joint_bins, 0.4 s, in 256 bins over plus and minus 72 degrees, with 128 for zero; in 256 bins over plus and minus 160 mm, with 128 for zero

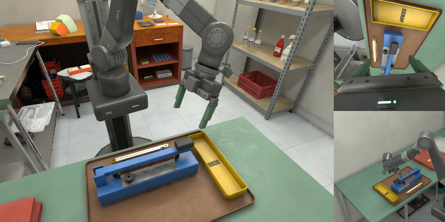R joints -31 36 85 -20 68 122, 539 129 218, 5 -35 -94, 99 14 -1, 110. Torso joints 484. Base. Camera 928 -133 573, -73 35 -59, 44 90 -1

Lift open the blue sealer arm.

128 138 118 129 137 146 255 128 128 128 128
